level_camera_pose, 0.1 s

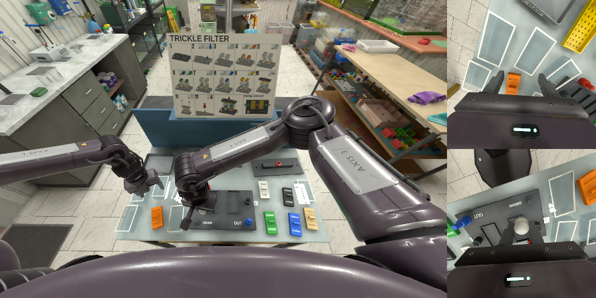R -80 605 171, 0 100 0, -98 0 21, 31. L -310 625 253, 1 100 0, 91 -1 42, 74. Base. Head 0 52. Camera 728, 0 79 61, 100 0 0
R480651293500600500402500521031 L423656313501600500591499542074 B500500500 E500500

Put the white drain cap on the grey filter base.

R473655287500600500400500509000 L412656316501600500596499527074 E499500
